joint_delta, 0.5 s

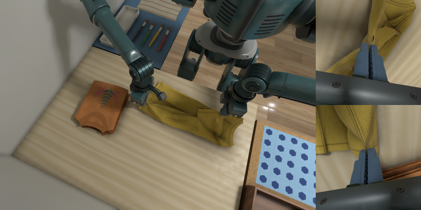R joints 92 58 -113 118 -105 69 -26, 401 -242 65, 9 -1 -100, 100 0 9, 2. L joints 99 27 -109 125 -98 75 19, 338 70 117, 10 1 -100, 98 19 10, 3. Torso joints 399. Base. Camera 628 -90 684, -35 -13 -93, -39 92 1

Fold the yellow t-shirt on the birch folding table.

R512493514476535514473501 L520509527445559515390499 B500500500
